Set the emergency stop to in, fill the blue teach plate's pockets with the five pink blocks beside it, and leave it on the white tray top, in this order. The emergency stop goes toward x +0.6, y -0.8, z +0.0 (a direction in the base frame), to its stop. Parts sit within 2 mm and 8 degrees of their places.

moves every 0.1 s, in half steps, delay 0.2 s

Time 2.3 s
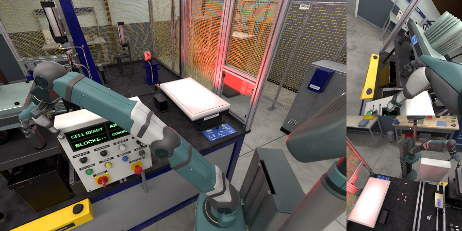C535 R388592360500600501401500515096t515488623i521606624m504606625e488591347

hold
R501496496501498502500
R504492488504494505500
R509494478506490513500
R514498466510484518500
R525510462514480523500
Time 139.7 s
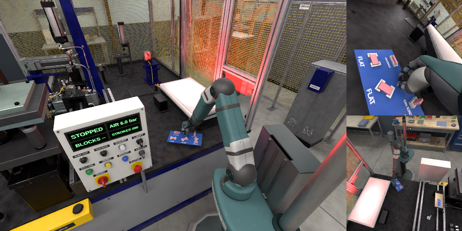C535 R519704483500600500469500595008t516537623i526561625m507558624e547579409

R499494496
R501488489
R502476480
R500458470498498501500
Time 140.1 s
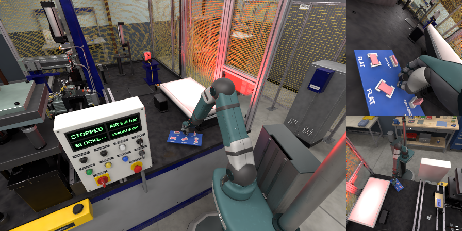C535 R519704483500600500469500595008t516537623i526561625m507558624e547579409

R495440461498496501500
R490420459498494501500
R489406461498494501500
R492398471t504530486i495482493
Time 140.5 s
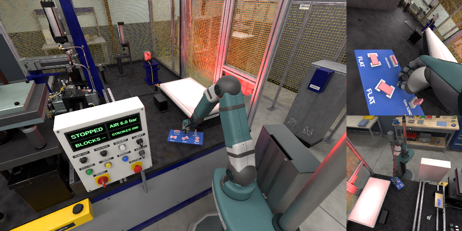C535 R519694476500600500467500595008t516537623i526561625m507558624e550573401

R499394484
R512396504498504501500
R526404527498508501500
R543422551498512501500
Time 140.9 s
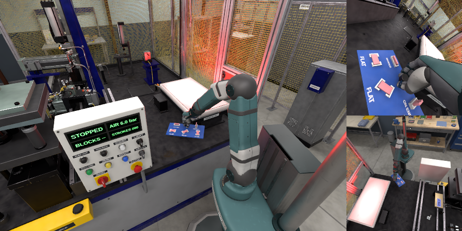C535 R519673471500600500466500594008t516537623i524561625m506558624e555564383

R553442569500516500500
R559460579500516500500
R559472586500516500500
R558482590500516500500
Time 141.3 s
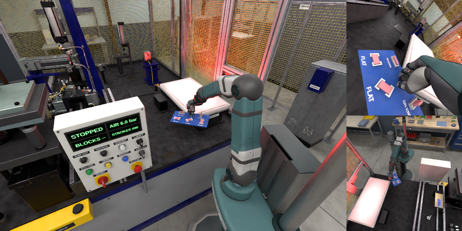C535 R528658483500600500475500597008t517537624i524561625m506558624e558563379

R557490593500514500500
R553494594500512500500
R549496595500512500500
R544498597500510500500
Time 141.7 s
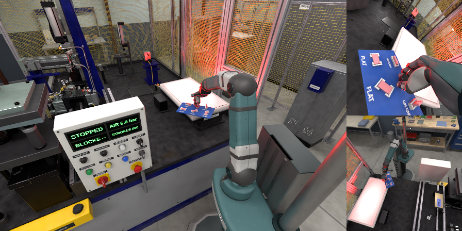C535 R540655502500600499486501599008t517537624i524561625m506558624e559567392

R540500600502508499500
R537502602502508499500
R530504602503506501500
R524506602503506501500t503530485m499490495
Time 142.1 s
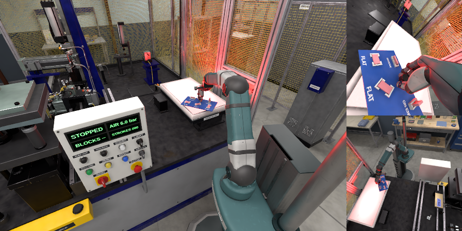C535 R549655523500600499493501600008t517537624i524561625m506557624e560576408

R518506602
R510510592
R504512575
R502516548
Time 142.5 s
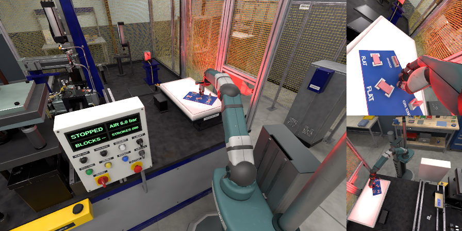C535 R554657545500600499497501600008t516537623i524561625m506557624e561593426

R498518526
R497518510
R497518503
R499518498500500500500
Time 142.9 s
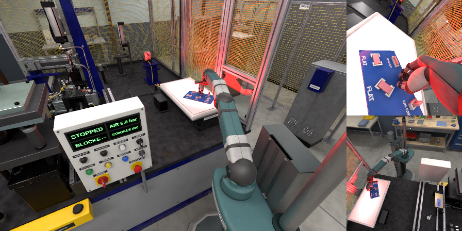C535 R554661554500600499497501600008t516537623i524562625m506557624e562611436

R499516498
R499508498
R499504498
hold
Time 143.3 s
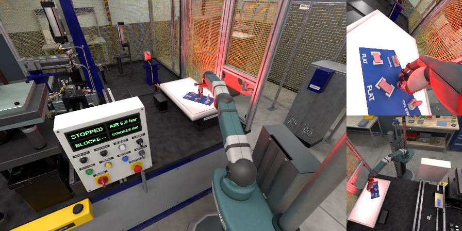C535 R554665554500600500497500600008t516537623i524561625m506558625e561612437

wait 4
R506500498
hold
hold
R506500498t502522490i497485494m500491495
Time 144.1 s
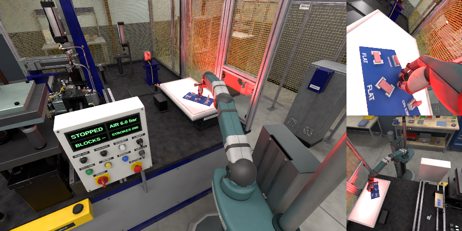C535 R554666554500600500497500600008t516537623i524561625m506558625e561612437

Rt500508498i499495499m500497499
Rt500499500i500501500m500501500
Rt500497500i500503500m500503500
R504502499500500500500t500495500i500505500m500505500
Rt499485500i500513500m500513500
Ri500515500m501515500
Rt500490501i499514500m501514500
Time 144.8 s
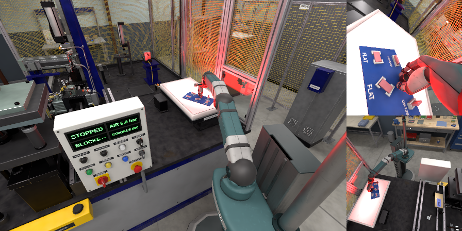C535 R554666554500600500497500600013t516534623i525564625m505561625e561612437

Ri499509500
Ri499505500m501505500
Ri500498500m500498500
Ri500496500m500496500
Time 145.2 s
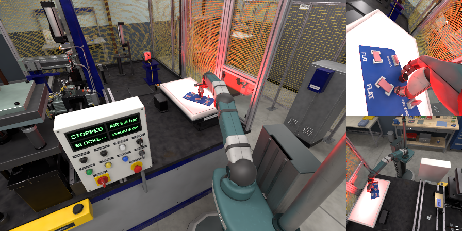C535 R554666554500600500497500600041t515522624i524579625m506577625e562612437

Ri500495500
Ri500496500m500497500
Ri500496500m500498500
Rt500503499i500499500m500499500
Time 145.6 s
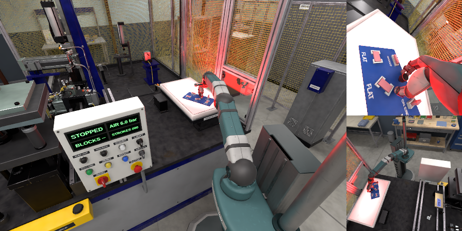C535 R554666554500600500497500600039t515522624i524577625m506575625e562612437

Rt500510498i500497500m500496499
Rt501517496i499494499m500493498
Ri499493499m500493498
Rt500491502i500499501m500503502
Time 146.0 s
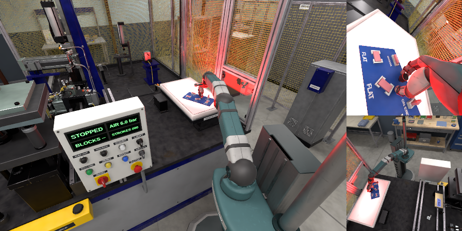C535 R554666554500600500497500600031t515527623i524574625m506571624e562612437

Rt499485503m500505502
R500498500t499485503i501502501
R500486500t499494500i501503500
R499470498t500499500
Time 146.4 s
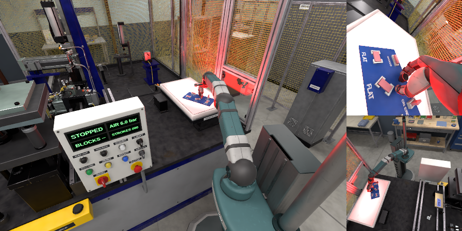C535 R554665554500600500497500600032t515524624i523570625m506571625e562611437

R502452493i500501500
R502446487503500501500
R500454470509500501500i500499500
R500466451515500499500
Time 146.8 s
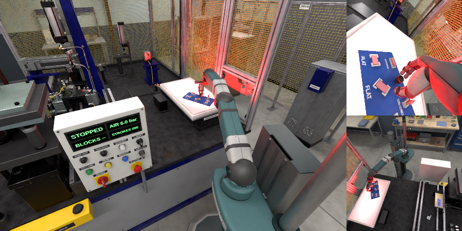C535 R554658553500600500497500600037t515521624i524573625m506572625e562610436

R502470438517500501500
R504468425522500501500
R505466414525500500500
R505466408525500500500
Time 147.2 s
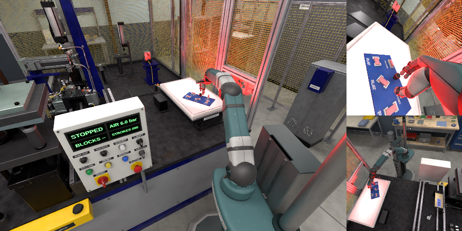C535 R555651543500599512497488599036t515521624i524572625m506572625e562590424

R503470410522500501500
R502480432517500501500
R502488455511500501500
R501496478504500501500
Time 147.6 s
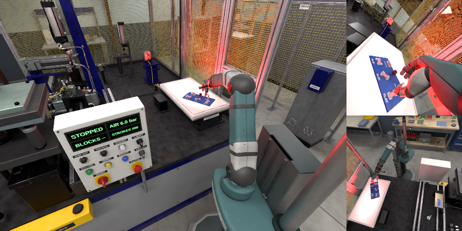C535 R556643525499595531497469595036t515521624i524572625m506572625e563572401

hold
R500502500
hold
hold
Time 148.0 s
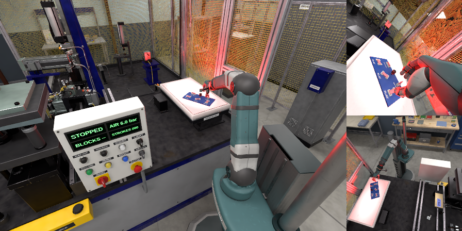C535 R556642521499594534497466594036t515521624i524572625m506572625e563568395

hold
hold
R499500503
hold
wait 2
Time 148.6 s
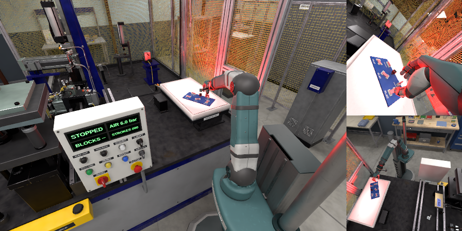C535 R556642521499594534497466594036t515521624i524572625m506572625e563568395

hold
hold
hold
hold
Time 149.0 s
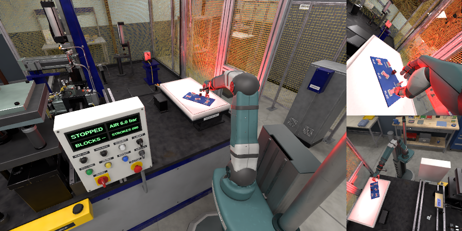C535 R556642521499594534497466594036t515521624i524572625m506572625e563568395

hold
hold
hold
hold
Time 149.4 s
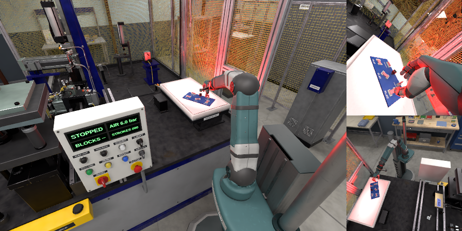C535 R556642521499594534497466594036t515521624i524572625m506572625e563568395

done
